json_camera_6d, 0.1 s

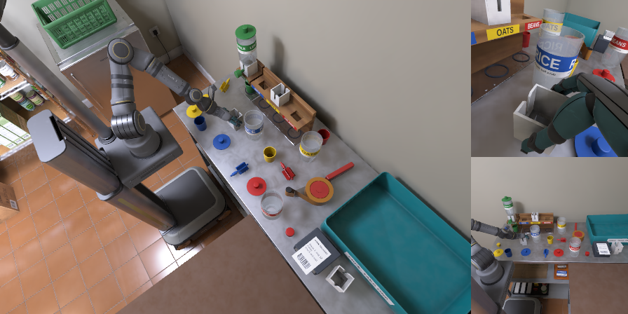R -7 -184 1221, 50 5 86, 63 66 -41, 74, tips 13 -4 104, 18 83 105, 3 82 105. Base. Camera 1082, -12 -44 -89
{"arm": {"position": [-0.007, -0.184, 1.221], "rotation": [0.588, -0.751, -0.299, 0.633, 0.658, -0.408], "gripper": 0.074, "thumb": [0.013, -0.004, 0.104], "index": [0.018, 0.083, 0.105], "middle": [0.003, 0.082, 0.105]}, "base": [0.000, 0.000, 0.000]}

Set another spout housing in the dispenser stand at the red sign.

{"arm": {"position": [-0.007, -0.184, 1.220], "rotation": [0.588, -0.752, -0.299, 0.633, 0.658, -0.408], "gripper": 0.066, "thumb": [0.013, 0.001, 0.104], "index": [0.018, 0.078, 0.105], "middle": [0.003, 0.077, 0.105]}, "base": [0.000, 0.000, 0.001]}
